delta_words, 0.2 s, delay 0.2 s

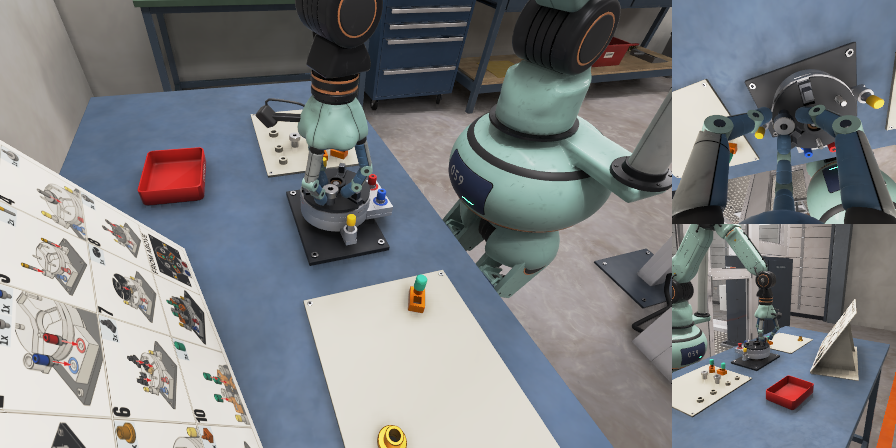R 6 347 456, 0 100 0, 52 0 85, 32, tips 0 -24 146, 21 12 146, -21 12 147. Base. Camera 453, 3 68 73, 100 -4 0

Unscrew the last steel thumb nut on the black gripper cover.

R right 0 ccw 1 close 10t500507500i496497500m505496500
